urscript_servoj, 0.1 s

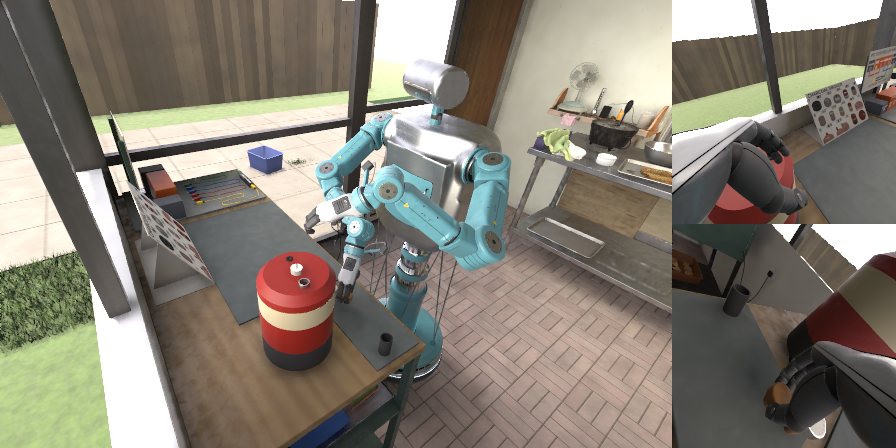R joints 69 1 -97 80 31 -60 67, 466 116 55, 0 0 -100, 87 49 0, 25, tips 15 26 124, 21 67 125, 4 66 125. L joints 72 34 -42 96 69 -76 48, 563 102 358, -9 -54 -84, -98 18 0, 50, tips 15 -14 124, 21 -79 125, 4 -79 126. Torso joints 349. Base. Camera 971 702 832, -50 -67 -55, -82 58 5
servoj([1.2127, 0.0112, -1.6919, 1.3959, 0.5383, -1.0493, 1.1625]) # right
rq_move(189) # right
set_thumb([0.015, 0.026, 0.124]) # right
set_index([0.021, 0.067, 0.125]) # right
set_middle([0.004, 0.066, 0.125]) # right
servoj([1.2509, 0.5909, -0.7270, 1.6728, 1.2109, -1.3306, 0.8429]) # left
rq_move(122) # left
set_thumb([0.015, -0.014, 0.124]) # left
set_index([0.021, -0.079, 0.125]) # left
set_middle([0.004, -0.079, 0.126]) # left
set_torso([0.349])
set_base([0.000, 0.000, 0.0000])

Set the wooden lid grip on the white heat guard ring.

servoj([1.3041, 0.0650, -1.6706, 1.5236, 0.6390, -1.0871, 1.1045]) # right
rq_move(230) # right
set_thumb([0.018, 0.049, 0.117]) # right
set_index([0.021, 0.050, 0.120]) # right
set_middle([0.004, 0.059, 0.123]) # right
servoj([1.2513, 0.5907, -0.7272, 1.6736, 1.2104, -1.3311, 0.8438]) # left
set_index([0.021, -0.080, 0.126]) # left
set_middle([0.004, -0.079, 0.125]) # left
set_base([0.000, 0.000, 0.0001])
